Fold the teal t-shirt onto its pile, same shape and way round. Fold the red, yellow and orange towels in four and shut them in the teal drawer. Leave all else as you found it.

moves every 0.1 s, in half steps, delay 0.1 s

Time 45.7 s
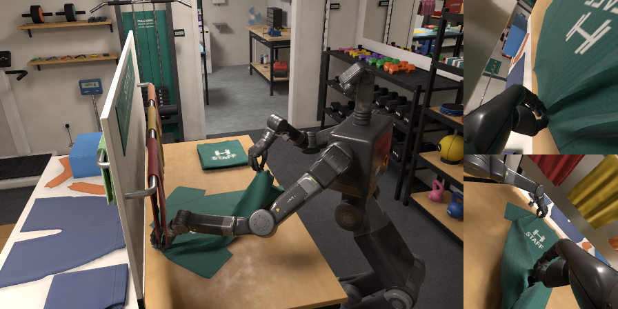C527 R524703616500600500411500454000t515538625i521551626m508551626r488547622l473549610e593698672 L421755547465592486549505413006t515464624i521444626m504444625r488443622l472438609e523703515

Lt500495500i500501499m500505500r500505500l500506500
Lt500492500m500505500r500505500l500506500
Lt501491499m500506500r500506500l500506500
Lt501491499l500506500
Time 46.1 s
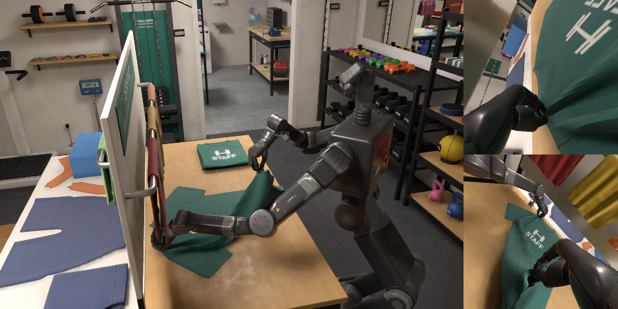C527 R524703616500600500411500454000t515538625i521551626m508551626r488547622l473549610e593698672 L422755547465593486549505413000t514461626i521444626m504449626r488449622l472446610e523703515

Lt502488495i500507498m500503498
Lt504470488i499518494m501508496
Lt506456476i498526489m501512493
Lt507453473i497528487m501513493
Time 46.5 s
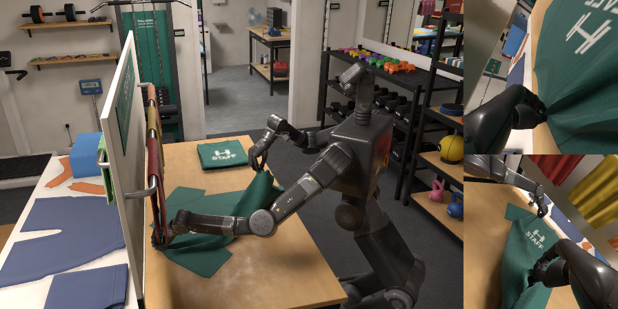C527 R524703616500600500411500454000t515538625i521551626m508551626r488547622l473549610e593698672 L421754547465592486549505413000t514457625i522444626m504452625r488453622l472450610e523703515

Lt507453472i496528486
Li497529486
Lm501512493
Lt507456473
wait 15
R503496506 L506500501
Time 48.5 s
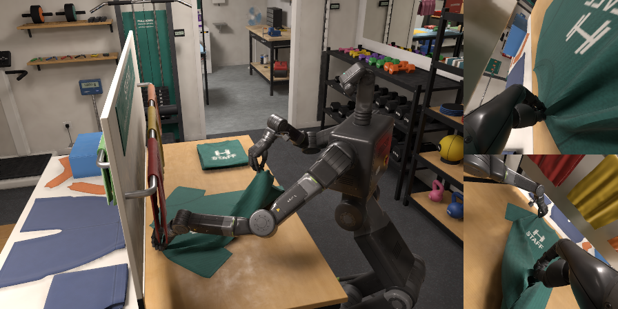C527 R524703616500600500411500454000t515538625i521551626m508551626r488547622l473549610e593698672 L422754547465592486549505413000t514454625i522444627m503454625r488453622l472451610e523703515

R503494510500498500500e502486516 L508494503
R504492514e503480524 L510488503t508456473
R506490515500498500500e503480522 L511482505
R508490515e504488516 L513480504
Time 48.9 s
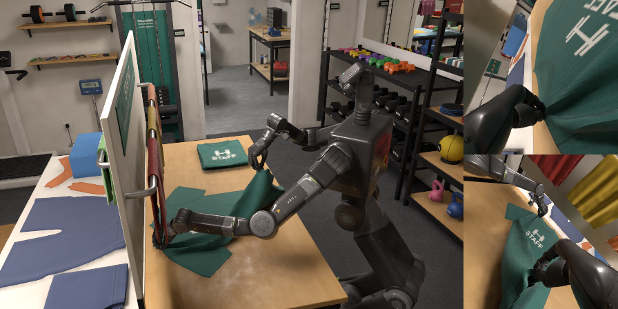C527 R524703618500600500411500454000t515538625i521551626m508551626r488547622l473549610e594696674 L423753547465593485549505413000t514453624i522443627m503454625r488453622l472451610e523703513

R506490515500498500500 L512478502
R506490517500496500500 L512478502
R507488519 L513476504
R507488521500496500500 L515474506
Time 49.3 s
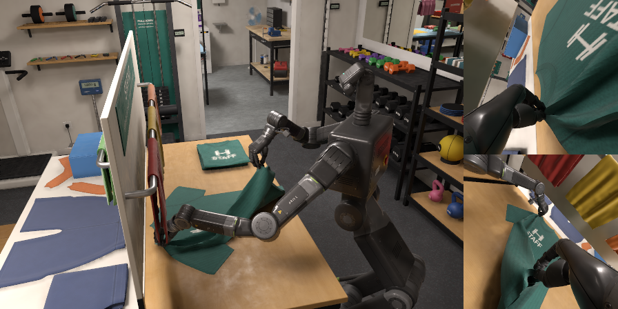C527 R525701621500600500412500452000t515538625i521551626m508551626r488547622l473549610e595694677 L425750548465593485549505413000t514453624i522443627m503454625r488453622l472451610e525703510

R507488523 L515474506
R508486527500498500500 L515472506
R510486527500498502500e511482525 L517470506502498500500
R510484529503496504500e517472534 L517468508504496499500
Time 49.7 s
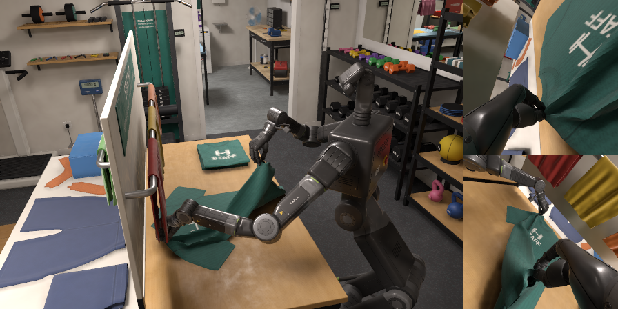C527 R526698626500600500413500450000t515538625i521551626m508551626r488547622l473549610e597693680 L427744549465593485549505413000t514453624i522443627m503454625r488453622l472451610e526703507

R512484531503496504500e518476532 L519468508504494499500
R513482535503498504500 L519466508506492499500
R513484537504498503500 L521464509506492501500
R513482539505498505500 L522464511506492501500
